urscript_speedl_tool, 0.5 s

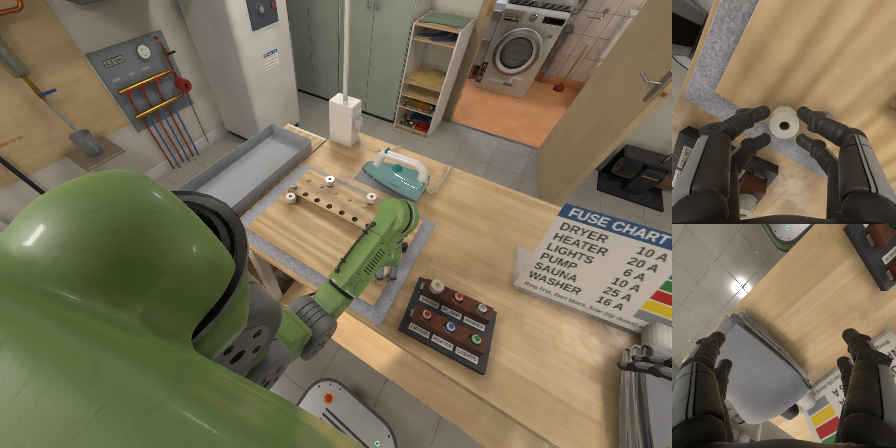R 591 565 24, 0 100 1, -29 -1 96, 126, tips 18 -74 147, 18 74 147, -18 74 147, -18 -74 147. L 138 717 374, 0 100 -1, -2 1 100, 29, tips 18 21 147, 18 -23 147, -18 -24 147, -18 23 147. Base. Head 37 53. Camera 770, 0 80 60, 100 0 0

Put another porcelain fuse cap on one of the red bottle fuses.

speedl(in_tool([0.000, 0.000, 0.000, 0.00, 0.00, 0.00]), a=5) # right
rq_move(0) # right
set_thumb([0.000, 0.000, 0.000]) # right
set_index([0.000, 0.000, 0.000]) # right
set_middle([0.000, 0.000, 0.000]) # right
set_ring([0.000, 0.000, 0.000]) # right
speedl(in_tool([0.000, -0.001, 0.015, 0.00, 0.00, 0.00]), a=5) # left
rq_move(255) # left
set_thumb([0.000, -0.018, -0.007]) # left
set_index([0.000, 0.023, -0.008]) # left
set_middle([0.000, 0.024, -0.008]) # left
set_ring([0.000, -0.024, -0.008]) # left
set_base([0.000, 0.000, 0.000])
set_head([0.00, 0.00])
